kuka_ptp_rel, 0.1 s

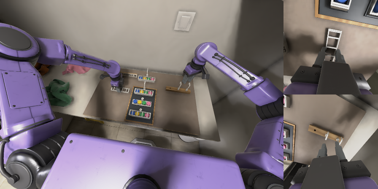R joints 86 45 96 89 -55 -115 50, 557 -222 144, 0 0 -100, 52 -85 0, 30. L joints 127 30 24 104 -45 -52 -37, 492 234 42, 0 0 -100, -100 3 0, 35. Torso joints 779. Base. Head 9 59. Camera 117 10 629, 51 8 -86, 15 -99 0

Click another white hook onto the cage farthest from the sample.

R: PTP_REL {A1 -0.06, A2 0.84, A3 -0.56, A4 0.00, A5 -0.56, A6 1.01, A7 4.62}
L: PTP_REL {A1 -0.11, A2 -0.02, A3 -0.03, A4 -0.02, A5 -0.10, A6 0.13, A7 -0.01}
L: GRIP(29.9)
SET_torso({t1 0.9})
